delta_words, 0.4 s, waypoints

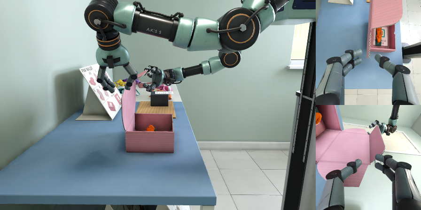R -50 143 1033, -46 -6 -89, 18 -98 -3, 30, tips 0 -24 145, 12 24 146, -12 23 146. L -118 120 720, 5 84 55, 100 -4 -3, 30, tips 0 24 146, 12 -23 146, -12 -23 146. Base. Camera 373, 0 24 97, 100 0 0

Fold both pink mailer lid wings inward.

R left 10 up 6 away 15 tipaway 4 cw 6 tipright 23 close 1t500500500i500500501m500500500 L right 0 open 1t500501500i500500500m500500500
